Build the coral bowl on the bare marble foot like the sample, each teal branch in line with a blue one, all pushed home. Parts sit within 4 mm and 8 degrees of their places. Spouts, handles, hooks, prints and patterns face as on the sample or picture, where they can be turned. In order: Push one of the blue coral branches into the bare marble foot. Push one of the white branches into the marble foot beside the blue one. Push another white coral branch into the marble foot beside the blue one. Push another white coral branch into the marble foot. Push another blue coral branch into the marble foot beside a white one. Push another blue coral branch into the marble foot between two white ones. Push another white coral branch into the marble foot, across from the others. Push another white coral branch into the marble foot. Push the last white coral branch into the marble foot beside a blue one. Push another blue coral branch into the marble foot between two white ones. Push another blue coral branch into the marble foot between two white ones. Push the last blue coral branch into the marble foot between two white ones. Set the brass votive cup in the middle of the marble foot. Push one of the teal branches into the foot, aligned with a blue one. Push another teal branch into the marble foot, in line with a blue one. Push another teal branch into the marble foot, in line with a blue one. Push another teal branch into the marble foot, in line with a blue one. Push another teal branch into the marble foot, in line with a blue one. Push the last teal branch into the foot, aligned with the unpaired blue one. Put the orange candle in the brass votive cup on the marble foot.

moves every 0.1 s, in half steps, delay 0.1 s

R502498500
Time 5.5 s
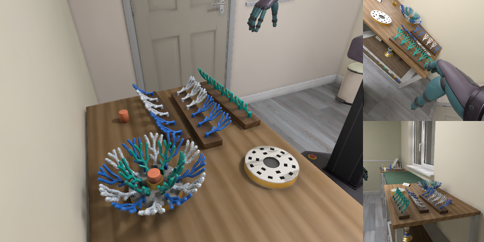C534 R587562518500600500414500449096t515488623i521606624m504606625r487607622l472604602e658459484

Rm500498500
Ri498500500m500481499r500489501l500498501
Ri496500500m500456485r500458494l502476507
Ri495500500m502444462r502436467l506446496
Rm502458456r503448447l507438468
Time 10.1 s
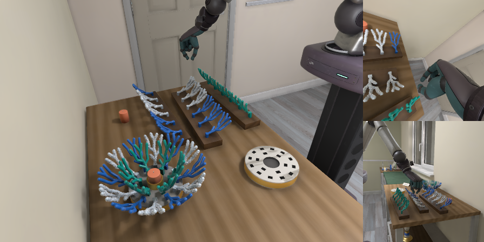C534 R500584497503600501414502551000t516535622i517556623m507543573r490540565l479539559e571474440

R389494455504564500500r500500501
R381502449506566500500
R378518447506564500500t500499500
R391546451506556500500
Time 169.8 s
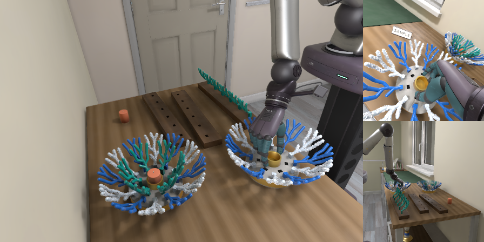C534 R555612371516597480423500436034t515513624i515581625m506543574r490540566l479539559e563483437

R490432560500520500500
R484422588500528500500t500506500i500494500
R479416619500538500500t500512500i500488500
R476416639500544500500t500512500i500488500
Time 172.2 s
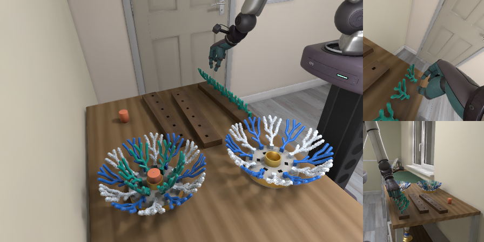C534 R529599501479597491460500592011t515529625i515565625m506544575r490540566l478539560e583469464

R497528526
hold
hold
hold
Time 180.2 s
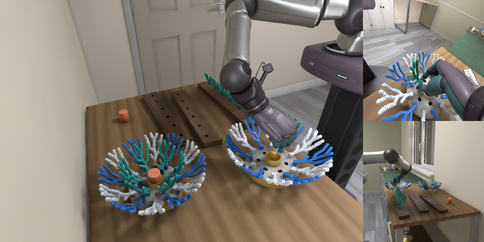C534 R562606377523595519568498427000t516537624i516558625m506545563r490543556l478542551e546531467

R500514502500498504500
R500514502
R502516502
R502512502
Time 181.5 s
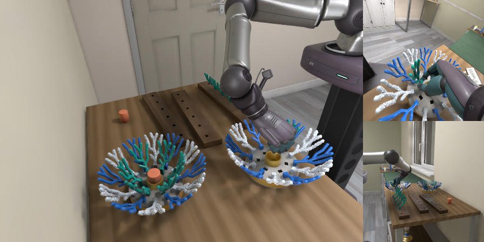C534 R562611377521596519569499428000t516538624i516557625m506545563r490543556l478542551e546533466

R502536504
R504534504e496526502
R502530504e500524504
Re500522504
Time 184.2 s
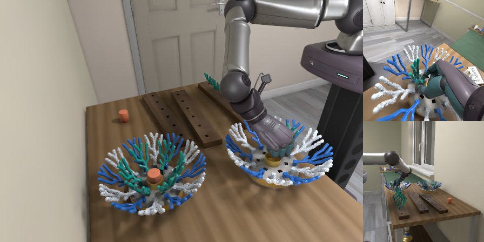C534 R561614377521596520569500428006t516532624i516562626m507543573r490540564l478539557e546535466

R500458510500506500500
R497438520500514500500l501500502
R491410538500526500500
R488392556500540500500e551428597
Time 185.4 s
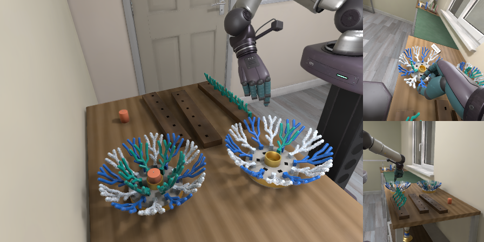C534 R554586407527596496487500401011t515529624i515565626m507543574r490540566l479539560e583507508

R481500601500596502500
R481500601502596502500
R483500601502596502500
R483498599502596502500
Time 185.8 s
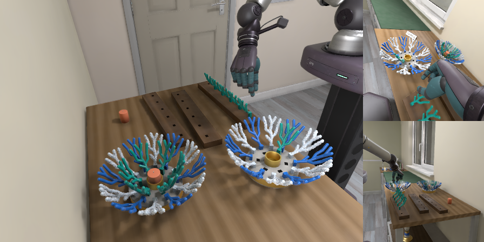C534 R550586422521597484439500421011t515529624i515565626m507543574r490540566l479539560e605493511

R483498599502598502500
R481500599502598502500
R481500597502596500500
R481500597502596500500
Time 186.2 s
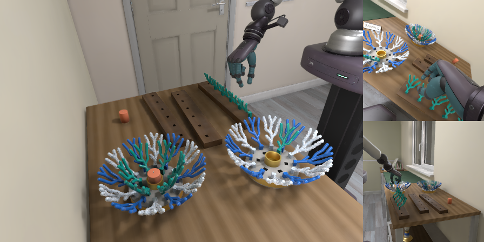C534 R547586437510597476407500462011t515529624i515565626m507543574r490540566l479539560e617475499

R481500597502596500500
R481498599504596502500
R481498599504596502500
R479496599504598502500
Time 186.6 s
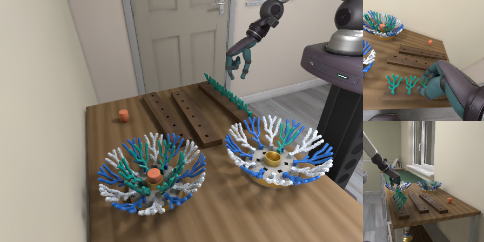C534 R544586452498597475401501513011t515529624i515565626m507543574r490540566l479539560e615461478

R479494599504598500500
R479496599504596500500
R479502597504592500500
R479516595504586500500
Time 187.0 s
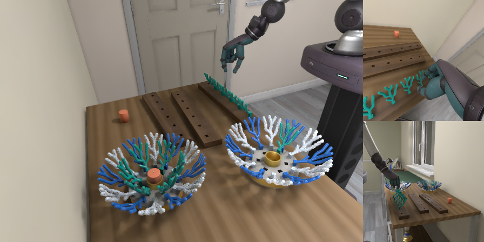C534 R539586467485597480421500561011t515529624i515565626m507543574r490540566l479539560e607457461

R480538591504576498500
R480560589504566496500
R484576580502552496500
R486580570502540498500
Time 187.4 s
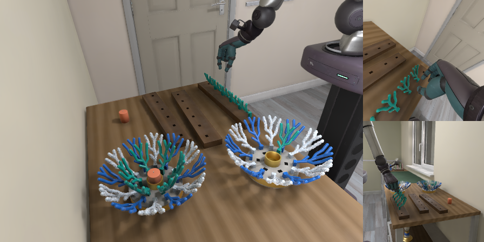C534 R536593482480597488449500586011t515529624i515565626m507543574r490540566l479539560e593461459

R489568554502528498500
R493552538502520500500e447542535
R497530522e471526523
R498514510500506500500e486514514
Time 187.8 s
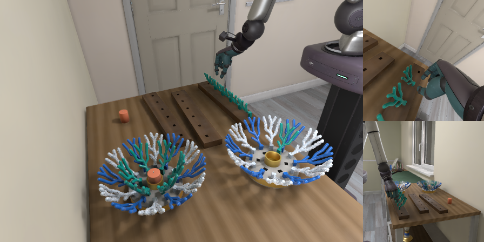C534 R534602489479597492461500592011t515529624i515565626m507543574r490540566l479539560e583469464

R500504504
hold
hold
hold
hold
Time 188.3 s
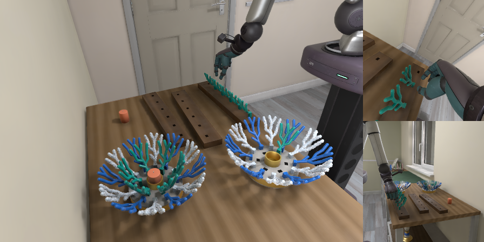C534 R534603490479597492462500593011t515529624i515565626m507543574r490540566l479539560e583469465

hold
R502500498
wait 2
R500506498
R496514496
R488528494
R484538492
R484544494
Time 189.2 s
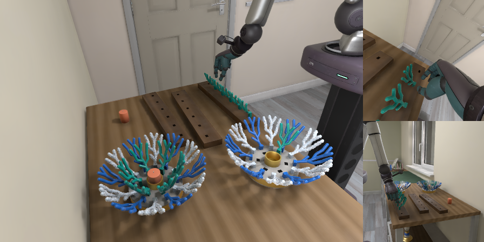C534 R533606489479597492462500593011t515529624i515565626m507543574r490540566l479539560e579472466

R488544494t500505500i500494500
R492538496
R496528498t500505500i501494500
Rt500504500i501493500
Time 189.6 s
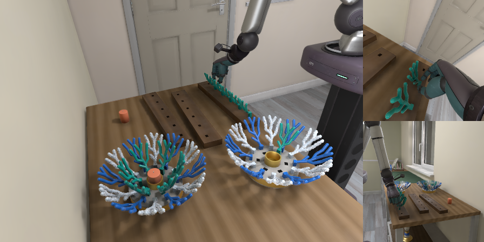C534 R531612488479597492462500593004t515533624i515560626m507543574r490540566l479539560e574478469

Rt500504500i501495500
Rt500504500i500499499
Rt500504499i501493498
Rt501509497i502488496m500500497r500500497l500500498
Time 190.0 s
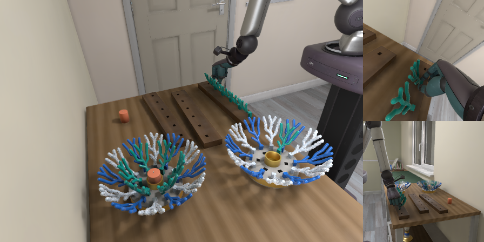C534 R530614488479597492462500593001t515535625i516558626m507543574r490540566l479539560e573478469

R502502500t501513495i503483494
Rm500500497r500500497l501500497
R502496500t501514495i502483494m500500497r500500497l501501497
R502486498t501515495i502484494m500500497r500500497
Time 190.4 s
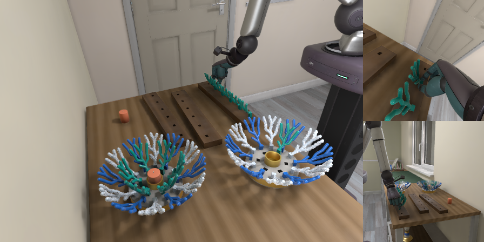C534 R530614488479597492462500593000t515535624i516556626m507543571r490540563l479539557e573478469

R502472498m500500497r500500497l500500498
R504458498500498500500t502515495m500500497r500500497l500500498
R506444492500494500500
R509434480498490500500m500500497r500501497l500501498
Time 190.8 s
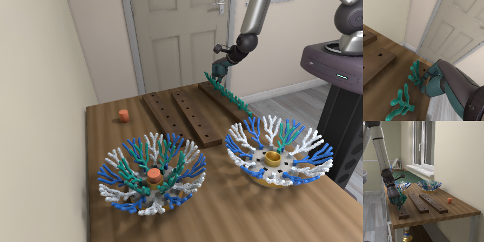C534 R530610488479597492462500592000t515535624i516556626m507543567r490540559l479539554e577474466

R515424458498480500500
R520418433498468502500
R527416405500454502500m500501498r500501499l500501499
R535414383500444502500
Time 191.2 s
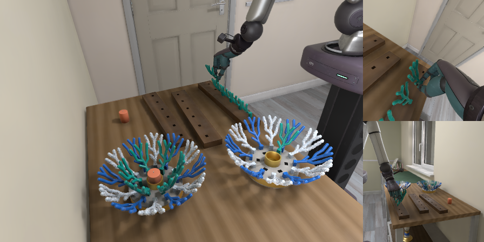C534 R532598481480597488451501587000t515535624i516556626m507544565r490541557l479540552e589464460

R538416371500436502500
R540420365498432502500m500501499r499501499l500501499
R540434367498426502500
R539448373496422502500
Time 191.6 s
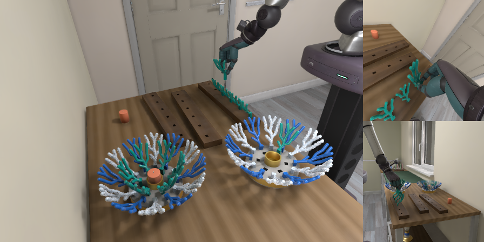C534 R538585461484597482425500566000t515535624i516556626m507545563r490542556l478542551e607455451

R537466383498418502500
R533480389498418500500
R531492391496414500500e526510581
R529498387496410500500e507524616
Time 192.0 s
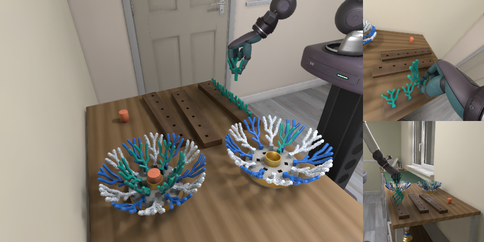C534 R544580442493597477404499529001t515535624i516556626m507545563r490542556l478542551e617454455

R529498381494408502500
R529494375494408502500
R530492367492406502500
R532494363492406502500
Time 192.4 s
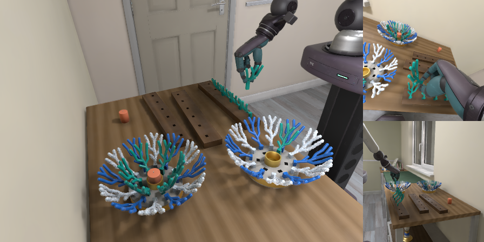C534 R550580423506597475402500480001t515535624i516556626m507545563r490542556l478542551e614460474

R532496359492406502500
R534496355494406500500
R534504357494410500500
R534512363494416498500
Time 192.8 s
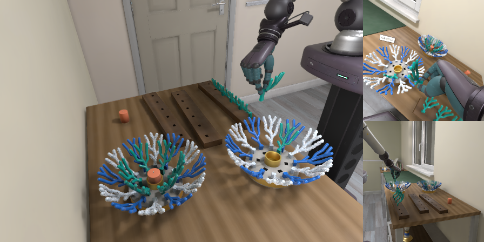C534 R555580401518596478424499435001t515535624i516556626m507545563r490542556l478542551e597474489

R533532375496428498500
R531552389496440498500
R527576405498454498500
R526596417498466500500
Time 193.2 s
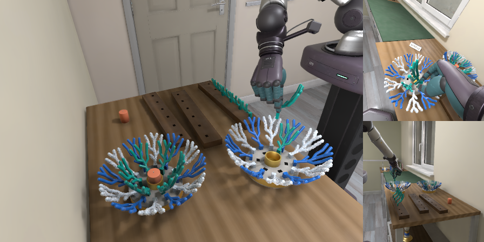C534 R560585382526595485455498411001t515535624i516556626m507545563r490542556l478542551e573489485

R522600431500476500500
R520596443500482500500
R515576458500488500500
R511556470500492500500
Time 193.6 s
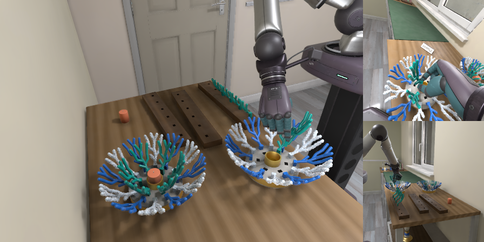C534 R564600371529595489468498405001t515535624i516556626m507545563r490542556l478542551e559498472

R508534484500494502500
hold
R502506498
hold
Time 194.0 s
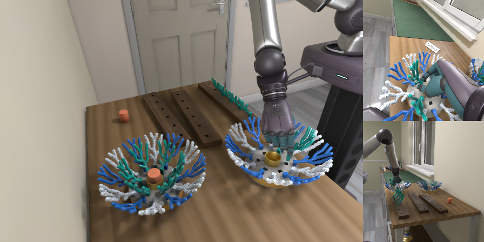C534 R565606369529595490471498404001t515535624i516556626m507545563r490542556l478542551e556500467

hold
hold
R500502500498502500500
R500504500
R500510500
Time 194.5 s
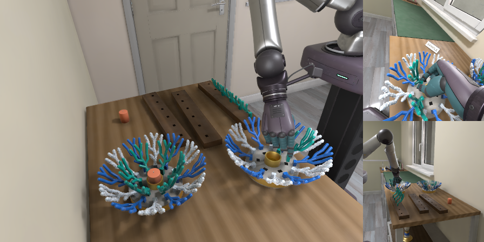C534 R564606368528595489471498404001t515535624i516556626m507545563r490542556l478542551e556500467

R500512500
R502514500
R502514500
R502512502
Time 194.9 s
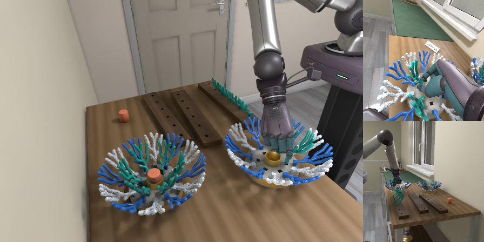C534 R564608368528595489470497404001t515535624i516556626m507545563r490542556l478542551e555501466

R502508502
hold
R500504502
hold
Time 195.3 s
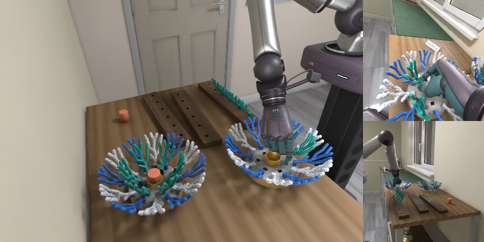C534 R564609368528595488470497405001t515535624i516556626m507545563r490542556l478542551e554501466

hold
R500498502
R502494502
R502488502
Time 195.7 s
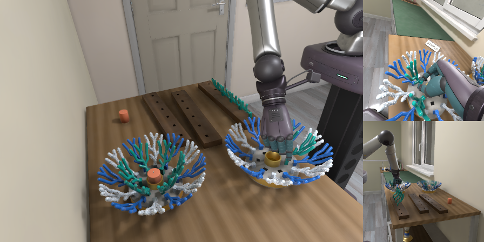C534 R564609368528595489470497405001t515535624i516555626m507545563r490542556l478542551e555501466

R502484500
hold
hold
R502496502
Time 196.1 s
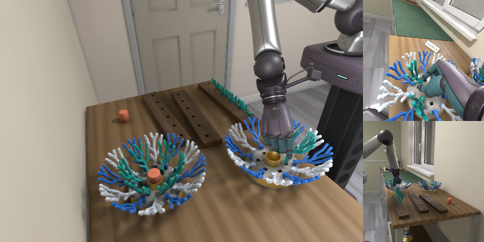C534 R564607368528595489471497404001t515535624i516556626m507545563r490542556l478542551e555500466

hold
hold
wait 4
R500500502498500496500
R500500502498500494500
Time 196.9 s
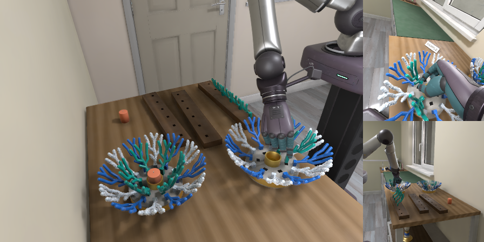C534 R564607368529595489471497404001t515535624i516556626m507545563r490542556l478542551e555501467

R498502502496500490500
R498502502496500488500
R498506502496500488500
R500508502t502515495i502486495r500501500
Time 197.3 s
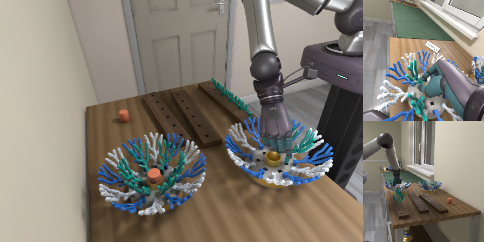C534 R564608368534593487470497405001t515535624i516556626m507545563r490542556l478542551e554509473

R500510502
R502510500
R502510500
R502508500
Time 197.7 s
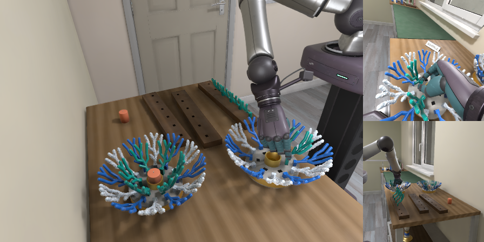C534 R564609368536592486470497405001t515535624i516556626m507545563r490543556l478542551e553512474

hold
hold
hold
hold
R502506502t503522492i504479491
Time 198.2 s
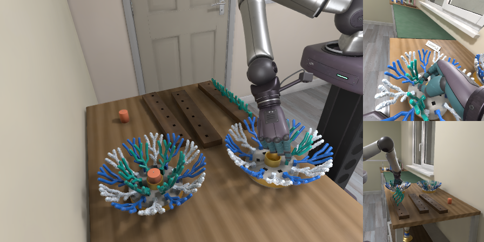C534 R564610368536592486470497405001t515535624i516556626m507545563r490543556l478542551e553512474

R500512502t504526489i505475488
R500520504i505474488
R502528504t503526489
R504534504
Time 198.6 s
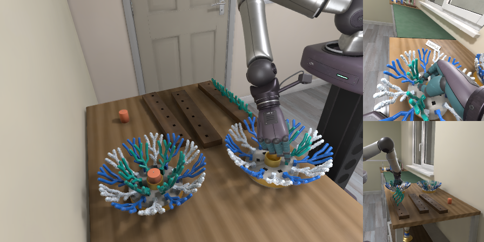C534 R563611368536592486470497405000t517536624i516556626m507545563r490543556l478542551e553514474

R506540502
R506540502
R506534502
R504528502t501524490i505473487
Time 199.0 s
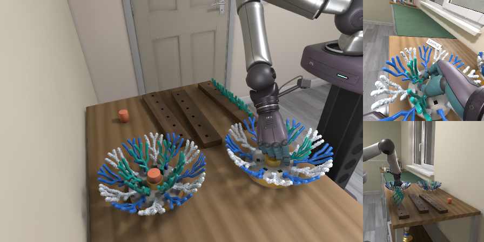C534 R564614368536592485470496405000t517536624i516556626m507545563r490543556l478542551e551516473

hold
hold
hold
R502512504
R500498504t500519493i503480491e502500508
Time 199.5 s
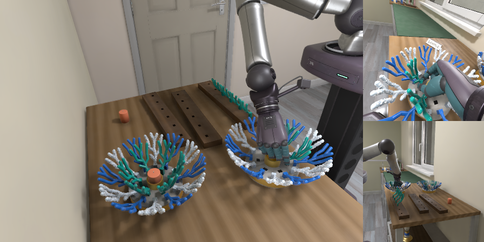C534 R564614368536592485470496405000t517536624i516555626m507545563r490543556l478542551e551516473

R500496504t500507498i501493498e504500508
Rt500499500i499501500e502502506
Rt500497500i498502500
Rt500495500i499504500
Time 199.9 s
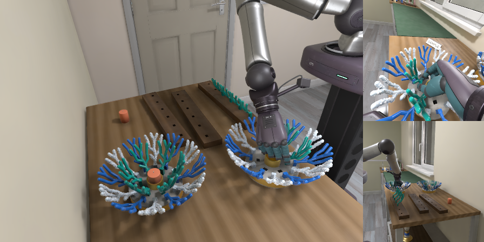C534 R564614369536592486470497405002t517534624i517557626m507545563r490543556l478542551e552516474

hold
Rt500498500i499503499
Rt499501500i499503499m500499503r500498502l500499502
Rm500499504r500498504l500499503
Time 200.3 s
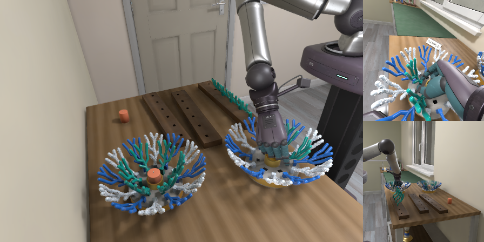C534 R564614369536592486470497405008t517530624i516560626m507545563r490543556l478542551e552516474

Rt498501500m500499508r500498507l501498506
Rm500500504l501499504
Rl500500503
Rm499500502r500500502l500500502
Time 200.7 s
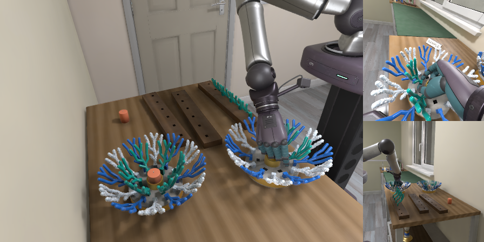C534 R564614369536592486470497405007t515531624i516563625m507544569r490541563l478540557e552516474

Rr500500502
Rr500500502
Rm500500502l501500501
R502492502m500500502
R502482502t500497500i499502500m500500502
R500460508500504500500m500500502l500499501
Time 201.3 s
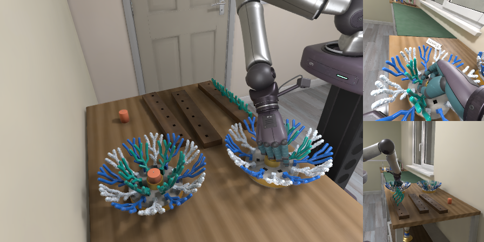C534 R564613369536592486470497405007t515531624i516563625m506544572r490541565l479540559e552515475

R498440518500508502500r500499501
R495414534500516502500i500501500
R491396552500526502500
R488390572502540502500
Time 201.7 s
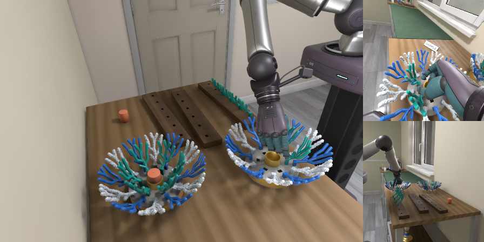C534 R563604372534593484465497406011t515529624i515565625m506544574r490540566l478539560e559504480

R486398588502552502500
R485420602504564502500
R483446613504574502500
R481470621504582502500
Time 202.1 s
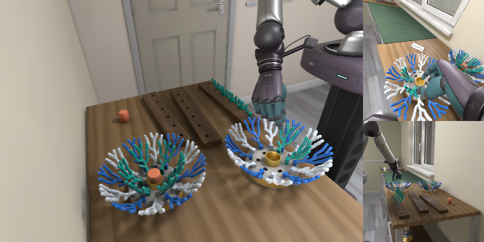C534 R560588385527593477441497420011t515529624i515565625m506544574r490540566l478539560e581481485

R479486625506588502500
R479494627506592502500
R477496627506594502500
R476496629508594504500
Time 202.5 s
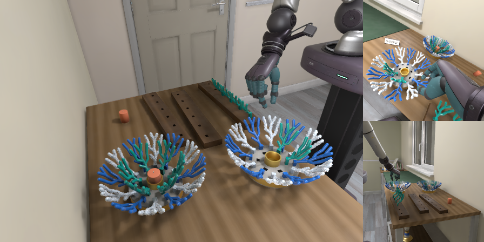C534 R556586404514594469411499455011t515529624i515565625m506544574r490540566l478539560e600463472

R476496629508594502500
R476498629508594502500
R476498629508594500500
R475498627508594498500
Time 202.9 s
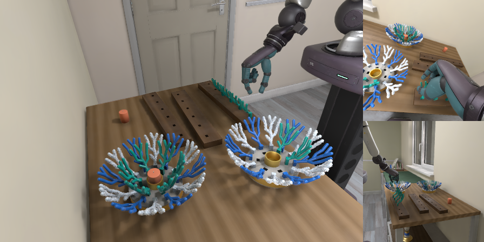C534 R552586424497595469400499505011t515529624i515565625m506544574r490540566l478539560e608456457

R475498627508594498500
R477498627508594496500
R477502625506592496500
R477510621506588494500
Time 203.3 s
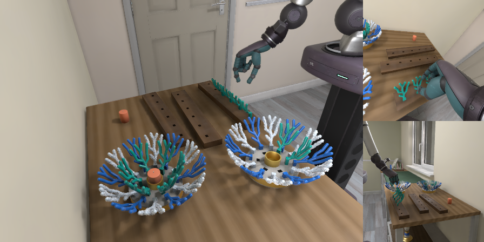C534 R547585444485596477415499553011t515529624i515565625m506544574r490540566l478539560e609455449

R477524615504580494500
R479544607504570494500e411530520
R479562599502556494500
R482574587502542494500
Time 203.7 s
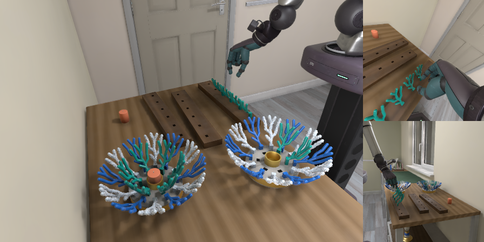C534 R543589462479597487445500583011t515529624i515565625m506544574r490540566l478539560e599458451

R486576572502530496500
R489566552502520498500
R493550536502514500500
R497530520
